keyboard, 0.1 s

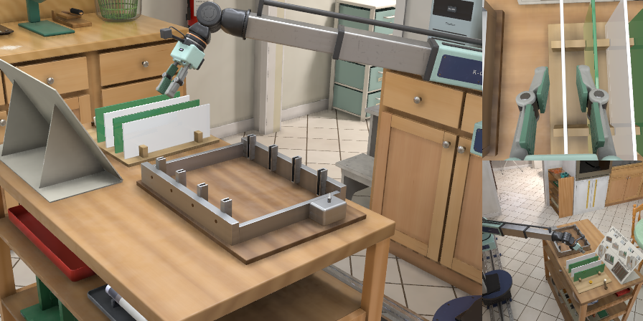R -192 511 1682, -49 77 -40, -63 0 77, 30. Base. Camera 688, 1 39 92, 100 -1 0

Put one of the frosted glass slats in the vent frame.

> a1 f18
